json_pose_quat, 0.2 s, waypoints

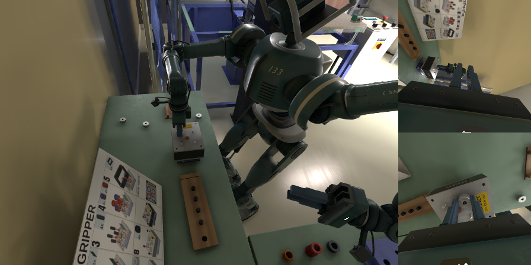R 432 -33 126, -1 1 -100, -33 -94 -1, 28. L 314 407 301, 74 -67 0, -1 -1 100, 13. Base. Camera 620 505 728, -31 -61 -73, -91 41 4
{"right": {"position": [0.432, -0.033, 0.126], "rotation": [0.005, -0.985, 0.170, 0.004], "gripper": 0.028}, "left": {"position": [0.314, 0.407, 0.301], "rotation": [0.644, 0.649, 0.281, 0.291], "gripper": 0.013}, "base": [0.000, 0.000, 0.000]}

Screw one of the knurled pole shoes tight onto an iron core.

{"right": {"position": [0.431, -0.032, 0.125], "rotation": [0.001, -0.913, 0.408, 0.006], "gripper": 0.000}}
